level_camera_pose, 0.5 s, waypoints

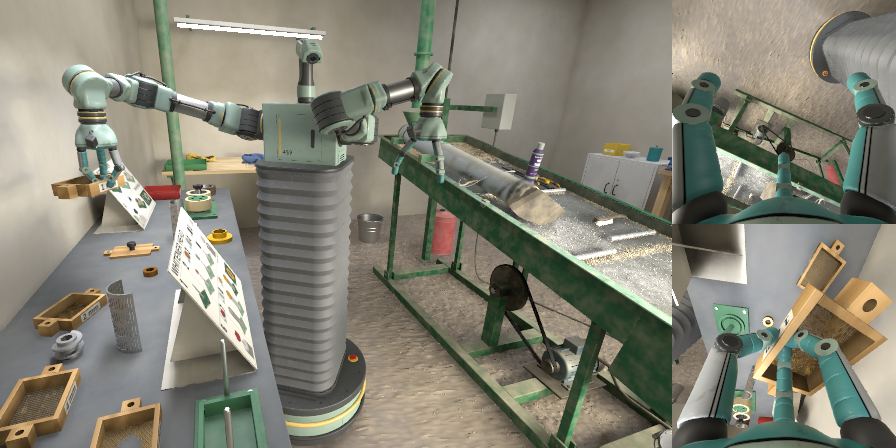R -599 228 930, 1 100 -1, -100 1 6, 3, tips 0 -14 145, 4 4 145, -6 5 144. L 254 189 1007, 0 100 0, -97 1 23, 142, tips 0 82 147, 71 -41 147, -71 -41 147. Base. Camera 572, 1 33 94, 100 -3 0
R350557483501600499400501506003t500500500i500500500m500500500 L564547502500600500403501523142t500500500i500500500m500500500 B500500500

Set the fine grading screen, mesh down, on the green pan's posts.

R351557481500600500400500506023t500524485i475482476m526484477 L564548501500600500403500523142 B581589572
